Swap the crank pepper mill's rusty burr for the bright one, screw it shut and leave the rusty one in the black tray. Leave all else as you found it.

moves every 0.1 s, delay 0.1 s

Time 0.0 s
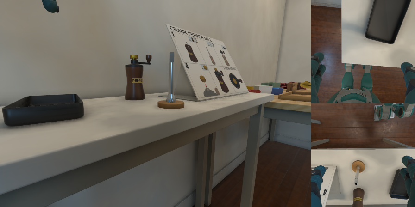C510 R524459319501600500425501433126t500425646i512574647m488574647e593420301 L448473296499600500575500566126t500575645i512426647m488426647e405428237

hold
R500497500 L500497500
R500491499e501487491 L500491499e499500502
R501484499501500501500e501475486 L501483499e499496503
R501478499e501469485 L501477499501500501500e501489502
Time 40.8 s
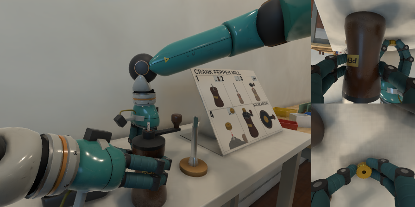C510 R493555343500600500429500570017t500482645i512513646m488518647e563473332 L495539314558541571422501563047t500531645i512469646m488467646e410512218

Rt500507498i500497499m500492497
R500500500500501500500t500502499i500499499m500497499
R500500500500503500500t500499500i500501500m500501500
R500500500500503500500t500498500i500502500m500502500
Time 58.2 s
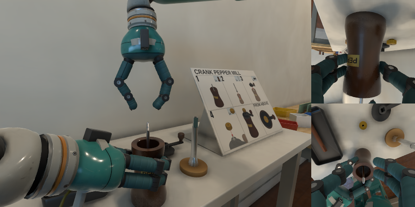C510 R497514329503600493599498517034t500474645i512525647m488525647e570451327 L495539314558541571423500563047t500532645i512469646m488467646e410512218

R552499514503492502500e551499481
R547504512503493501500
R534509509502494500500
R521513505501496500500
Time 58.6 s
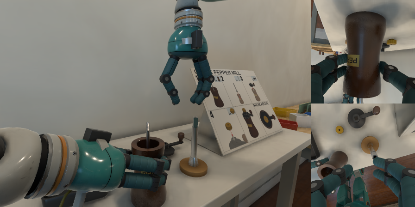C510 R520513334501600498596500529034t500474645i512525647m488525647e592450319 L495539314558541571423500563047t500532645i512469646m488467646e410512218

R509516503501498500500
R502515501
R499509500
R500503500
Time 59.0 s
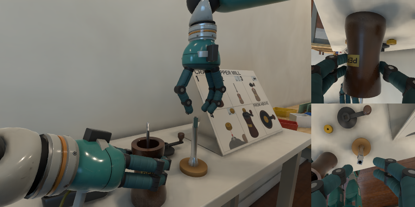C510 R526519336500600500594500533034t500474645i512525647m488525647e597452317 L495539314558541571423500563047t500532645i512469646m488467646e410512218

hold
hold
R499502500500483500500
R499504501500465500500
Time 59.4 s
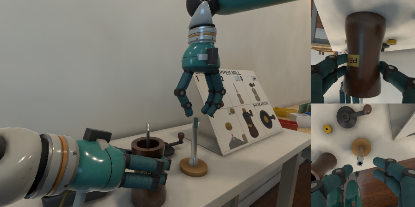C510 R526520336500600500593500536034t500474645i512525647m488525647e597452317 L495539314558541571423500563047t500532645i512469646m488467646e410512218

R500505501500459500500
R500506501500461500500
R500509500500472500500
R500512500500485500500
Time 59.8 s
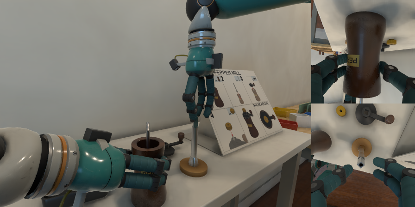C510 R525523336500600500559500581034t500474645i512525647m488525647e597453318 L495539314558541571423500563047t500532645i512469646m488467646e410512218

R500508500500494500500
hold
hold
Rt500508500i500493500
Rt500508501i500492499
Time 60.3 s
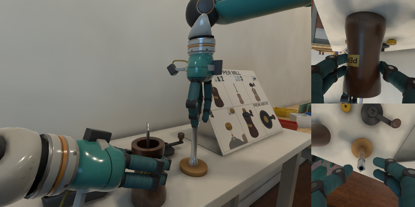C510 R526526336500600500552500586034t500474645i512525647m488525647e596454318 L495539314558541571423500563047t500532645i512469646m488467646e410512218

Rt500508501i500492499
Rt500508500i500491499
Ri500492499
Ri500492498
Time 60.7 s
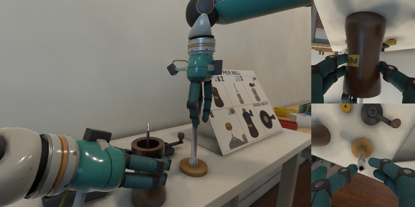C510 R526526336500600500552500586020t500483646i512516646m488525647e596454318 L495539314558541571423500563047t500532645i512469646m488467646e410512218

Ri500491498
Ri500492498
Rt500502499i500492498
Rt500503499i500491497
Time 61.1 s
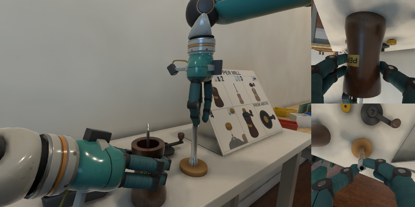C510 R526526336500600500552500586013t500486646i512507645m488525647e596454318 L495539314558541571423500563047t500532645i512469646m488467646e410512218

Rt500505498i500490496
Rt500507498i500489495
R500499500t500509497i500489494
R500488500t500510496
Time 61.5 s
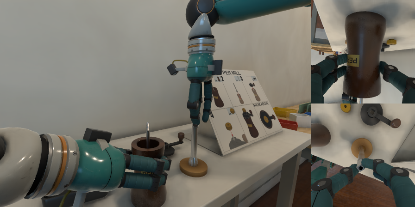C510 R526525336500600500552500586012t500486646i512505644m488525647e596454318 L495539314558541571423500563047t500532645i512469646m488467646e410512218

R500477500
R500471500
R500470500
R499472499
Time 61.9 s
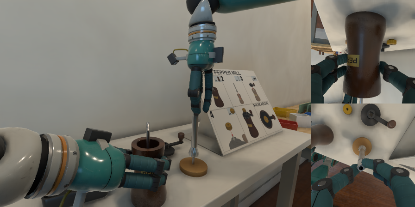C510 R526517336500600500552500586011t500487646i512506644m488525647e597452317 L495539314558541571423500563047t500532645i512469646m488467646e410512218

R498474498e498493498
R496470497499497500500e496491499
R493464494499494500500
R487464489500490500500
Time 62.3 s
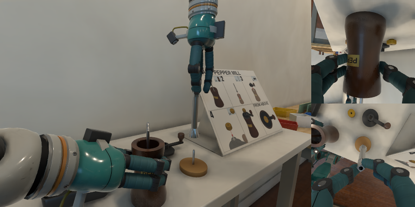C510 R525505335500600500550500586011t500487646i512505644m488525647e597449316 L495539314558541571423500563047t500532645i512469646m488467646e410512218

R481466485500487500500
R476469481500485500500
R472474477500484500500
R469482475500484499500
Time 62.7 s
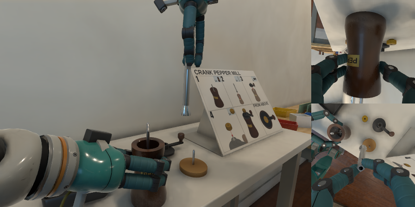C510 R517490329500600500534500594011t500487646i512505644m488525647e589446319 L495539314558541571423500563047t500532645i512469646m488467646e410512218

R468489475500485500500e469489507
R471495477500486500500
R477498481500489500500
R484500486499493500500
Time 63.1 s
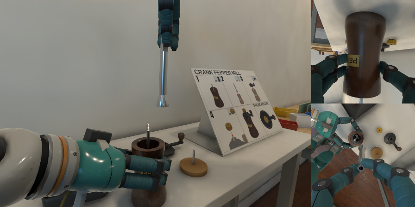C510 R504485319501600501511499599011t500487646i512505644m488525647e576441322 L495539314558541571423501563047t500532645i512469646m488467646e411512218

R489501492499496500500
R494505496
R498510498500500501500
R500512500
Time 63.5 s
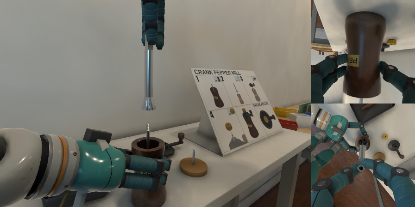C510 R498485315501600500504500600011t500487646i512505644m488525647e571441324 L495539314558541571423500563047t500532645i512469646m488467646e410512218

R501510501
R500505500
hold
R500500500
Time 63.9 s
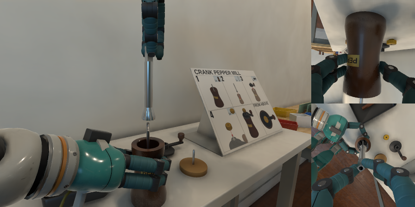C510 R498490315500600500504500600011t500487646i512505644m488525647e571443324 L495539314558541571423501563047t500532645i512469646m488467646e410512218

hold
hold
R500500500
R500501500
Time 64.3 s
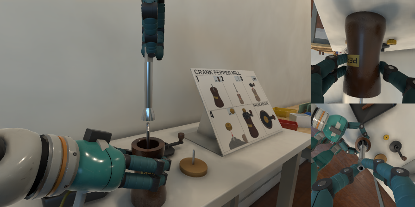C510 R498490315500600500504500600011t500487646i512505644m488525647e571443324 L495539314558541571423500563047t500532645i512469646m488467646e410512218

R500502500
hold
R500501501
R500502501
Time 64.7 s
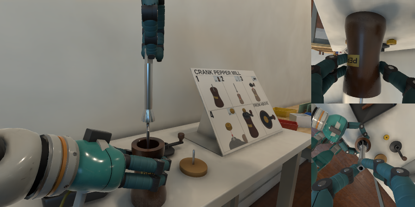C510 R498490315500600500504500600011t500487646i512505644m488525647e571443324 L495539314558541571423500563047t500532645i512469646m488467646e410512218

R500504500
R500506500
R500504500
hold
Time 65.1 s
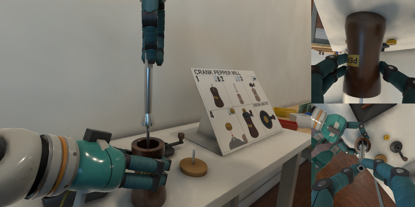C510 R498492315500600500504500600011t500487646i512505644m488525647e572444324 L495539314558541571423500563047t500532645i512469646m488467646e410512218

hold
R500510500
R500522500
R500529501e501506502
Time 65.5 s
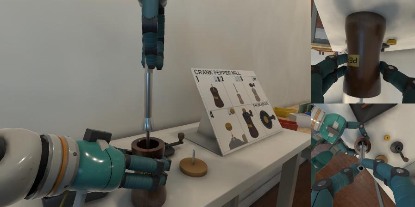C510 R499496315500600500504500600011t500487646i512505644m488525647e572444325 L495539314558541571423500563047t500532645i512469646m488467646e410512218

R500530501
R500532500
R500534500
R500535501
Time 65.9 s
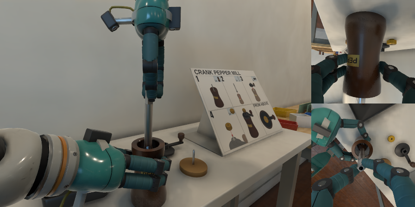C510 R498509315500600500504500600011t500487646i512505644m488525647e572448326 L495539314558541571423500563047t500532645i512469646m488467646e410512218

R500534501
R500527500501500500500
R500520500
R501515500
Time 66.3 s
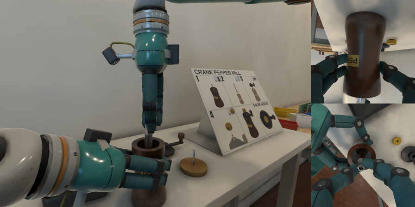C510 R498522315500600500504500600011t500487646i512506644m488525647e571453328 L495539314558541571423500563047t500532645i512469646m488467646e411512218

R501511501
R501506500
R500502500
Rt500501500i500496498
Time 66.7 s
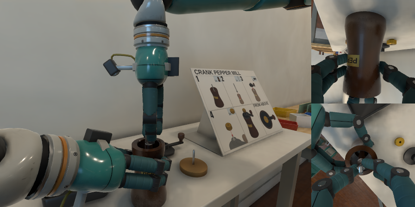C510 R498526315500600500504500600011t500487646i512506644m488525647e571456329 L495539314558541571423500563047t500532645i512469646m488467646e411512218

Ri500493497
R501501500i500494498
R501501500500498500500i500498499
R500501500500496499500t500500499i500501500m500501500
Rt500499499i500502500m500503500
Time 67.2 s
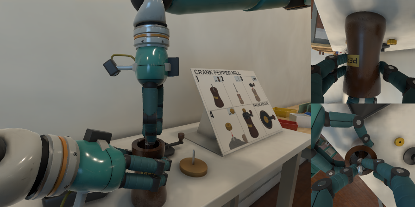C510 R498526315500600500503500600013t500486646i512506644m488525647e571456329 L495539314558541570423501563047t500532645i512469646m488467646e410512218

R500498500500499500500t500497499i500503500m500504500
R501487500t500496500i500504500m500505500e503491497
R501477501500499500500t500487500i500518501m500510500
R500476503500496500500i500517502m500507500 Li500525493m500525493
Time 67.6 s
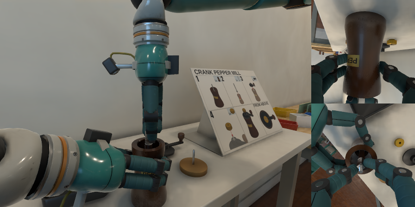C510 R499524315500600500500500600019t500483645i512509644m488529647e571454328 L495539314558541570423501563047t500532645i512469646m488467646e410512218

R501482509499494500500m500502500
R505492523500489500500i500506501m500497500
R508502537500484500500m500494500
R510515547500480500500i500502500m500494500
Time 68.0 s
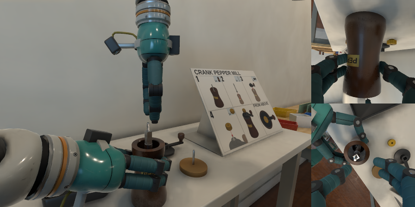C510 R500517320500600500490500600041t500472645i512526646m488534647e573452327 L495539314558541570423501563047t500532645i512469646m488467646e411512218

R511525553500477500500
R511534552500476500500
R510538548500476500500e499514504
R509541540501477500500
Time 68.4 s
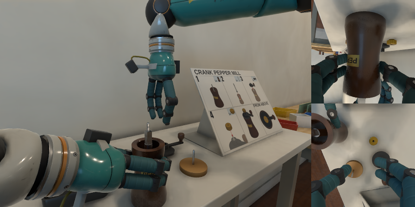C510 R504527342500600499459500591039t500471645i512527646m488528647e577458328 L495539314558541570423501563047t500532645i512469646m488467646e410512218

R506540531501479500500
R503531519501485500500
R501520507501491500500 L500500500501500500500
R501510501
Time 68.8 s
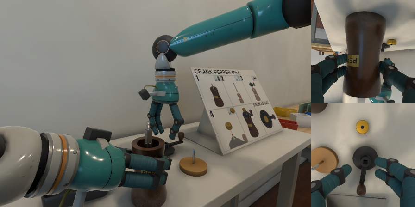C510 R507542355500600500434501575039t500471645i512527646m488528647e574464330 L495539314558541570423501563047t500532645i512469646m488467646e410512218

hold
hold
hold
R500507500t500508500i500492500m500491500
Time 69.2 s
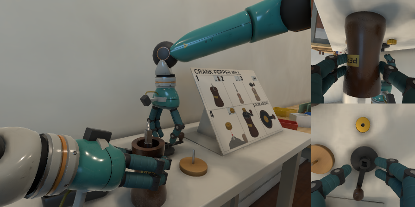C510 R507545356500600500431500573039t500471645i512527646m488528647e574466330 L495539314558541571423500563047t500532645i512469646m488467646e410513218

R500514500500501500500t500512500i500488500m500488500
R500515500t500512500i500488500m500488500
R499510500t500503499i500498499m500497499
R500505500t500507497i500495498m500494498
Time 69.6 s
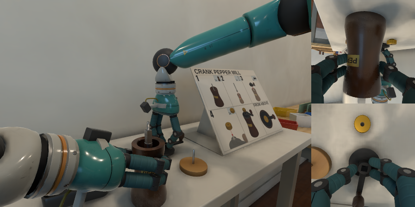C510 R507550356500600500432500573018t500482646i512517647m488517647e573467330 L495539314558541571423500563047t500532645i512469646m488467646e410513218

Rt500512495i500492497m500491497
R500501500t500510496i500493498m500492497
Rt500510496i500493498m500491497
hold
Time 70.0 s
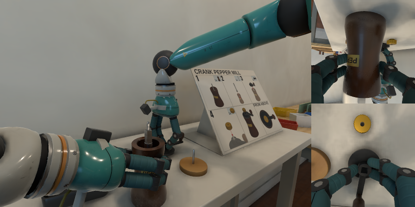C510 R507551356500600501432500573015t500484644i512515645m488516646e573468331 L495539314558541571423500563047t500532645i512469646m488467646e410513218

hold
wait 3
R500498500
R500487500
R499472498
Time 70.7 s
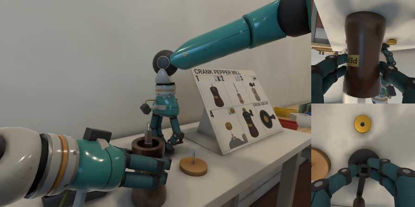C510 R507550355500600500432500573015t500484644i512515645m488516646e573468331 L495539314558541571423500563047t500532645i512469646m488467646e410513218

R497457490500499500500
R495449479e507477494
R493448470500499500500t500512495i500492497m500490496e504476494
R491451462499498500500t500513495i500490497m500488496
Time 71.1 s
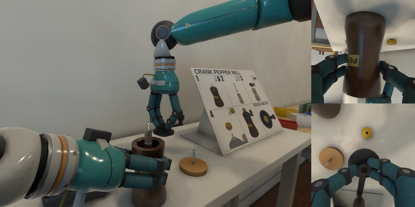C510 R506531349500600501431499573014t500484644i512515645m488516646e576461329 L495539314558541571423500563047t500532645i512469646m488467646e410513218

R490458456t500514494i500490496 L500501500
R489461452500499500500
R488467450500498500500i500490496
R488473450
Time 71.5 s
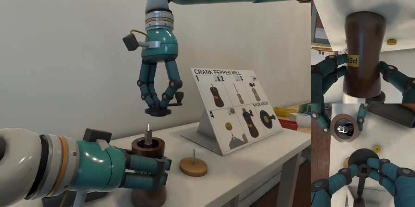C510 R501513330500600501430499571014t500484644i512514645m488516646e576453327 L495539314558541571423500563047t500532645i512469646m488467646e410513218

R490486459499499499500
R492498471e488495501
R496509485e493498501
R499514495
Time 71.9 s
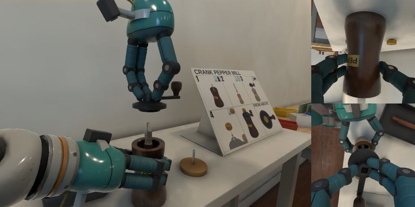C510 R497509314500600501429500570014t500484644i512514645m488516646e571450327 L495539314558541571423500563047t500532645i512469646m488467646e411513218

R500510500
R500502501
hold
R500500500
R500501500
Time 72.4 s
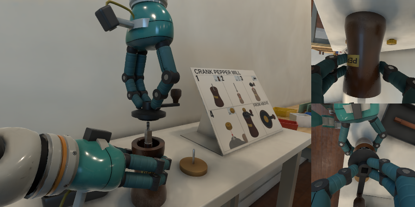C510 R497512314500600500429500570014t500484644i512514645m488516646e570450327 L495539314558541571423500563047t500532645i512469646m488467646e410513218

R499506500503502499500
R498512499505503497500
R498517499504502498500
R499520500
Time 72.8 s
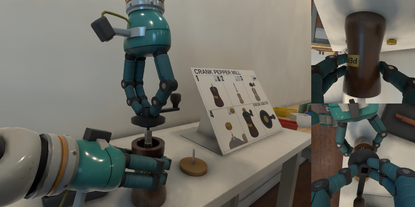C510 R497515314503600504430499572014t500484644i512514645m488516646e568451328 L495539314558541571423500563047t500532645i512469646m488467646e410513218

R500518501
R500515500
R500513500
R500512500
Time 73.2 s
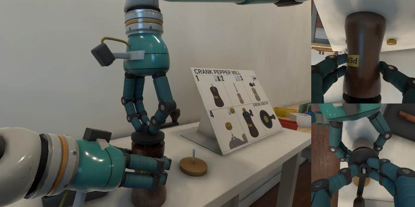C510 R497523314503600505431498572014t500484644i512514645m488516646e567454329 L495539314558541571423500563047t500532645i512469646m488467646e410513218

hold
R500502499
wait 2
R500502500500498499500t500507498i500495499m500494498
R500502500500497499500t500499500i500499500m500499500
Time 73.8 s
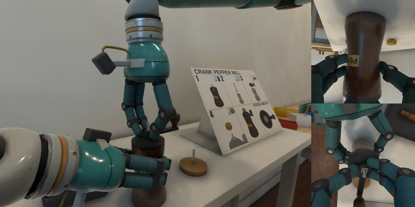C510 R497525314502600505431498572014t500484644i512514645m488516646e567455329 L495539314558541571423500563047t500532645i512469646m488467646e410513218

R500502500500497500500t500499500i500501500m500502500
R500500500t500498500i500503500m500503500
R501489499t500497500i500504500m500504500
R500477500t500492500i500509501m500509500
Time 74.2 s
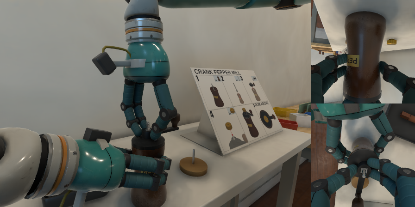C510 R497525314502600506428498570018t500482645i512516645m488518646e566455330 L495539314558541571423501563047t500532645i512469646m488467646e410513218

R500472503499499500500t500490500i500511501m500510500e504486495
R500477509
R498490522499500500500t500495501i500506501
R496507534
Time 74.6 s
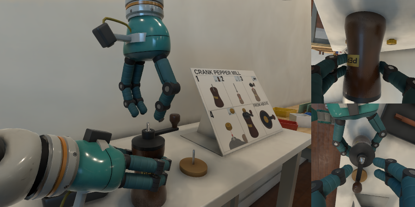C510 R497515316502600505428498569037t500472645i512526646m488527646e568451328 L495539314558541571423500563047t500532645i512469646m488467646e411513218

R496523542499500501500
R496536545498500501500
R497546541
R497551534499499501500
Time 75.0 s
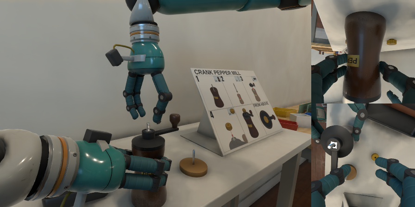C510 R495524333502600502428500569042t500470646i512528647m488529646e568457329 L495539314558541571423500563047t500532645i512469646m488467646e410513218

R498550523e492521505
R499544514500500501500e493517503
R499530506500500501500e496512502
R500516502
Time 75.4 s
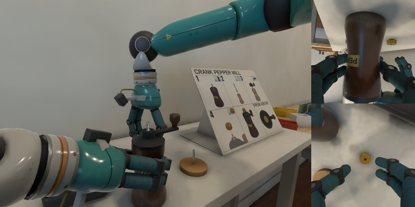C510 R494545343501600500427500569042t500470646i512528647m488529646e564466332 L495539314558541571423501563047t500532645i512469646m488467646e410513218

R500508500
R500502500
hold
hold
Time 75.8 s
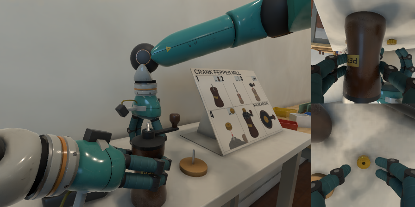C510 R494549344500600501427500569042t500470646i512528647m488529646e564468332 L495539314558541571423500563047t500532645i512469646m488467646e410513218

R499507499t500505500i500496500m500496500
R499514499t500513500i500488500m500488500
R500514499i500488500
R500510500t500506500i500495500m500494500
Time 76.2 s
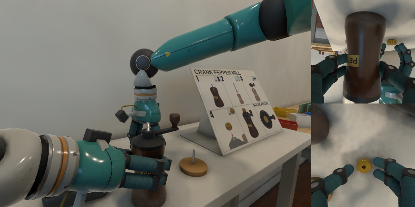C510 R494553343500600500427500569027t500478646i512522647m488522647e563470332 L495539314558541571423500563047t500532645i512469646m488467646e410513218

R500506500t500503500i500496500m500495500
Rt500507498i500496499m500496499
Rt500513495i500491497m500491497
Rt500517493i500489496m500489496
